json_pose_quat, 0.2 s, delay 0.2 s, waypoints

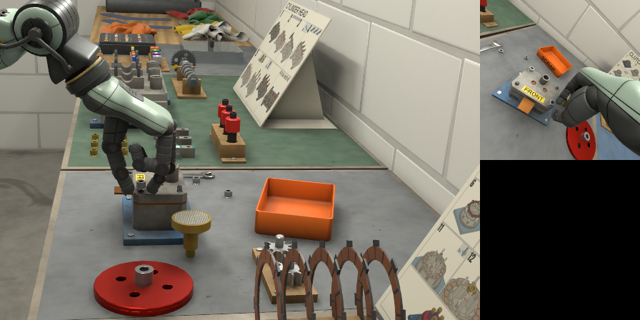R 500 119 92, 0 0 -100, 89 45 0, 6, tips 19 38 148, 21 74 150, 8 53 90, -14 49 79. Camera 911 -761 452, -27 91 -31, 95 30 5
{"arm": {"position": [0.500, 0.119, 0.092], "rotation": [0.001, 0.526, 0.851, 0.002], "gripper": 0.006, "thumb": [0.019, 0.038, 0.148], "index": [0.021, 0.074, 0.150], "middle": [0.008, 0.053, 0.090], "ring": [-0.014, 0.049, 0.079]}}

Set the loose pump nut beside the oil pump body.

{"arm": {"position": [0.499, 0.121, 0.091], "rotation": [0.001, 0.514, 0.858, 0.006], "thumb": [0.019, 0.038, 0.149]}}
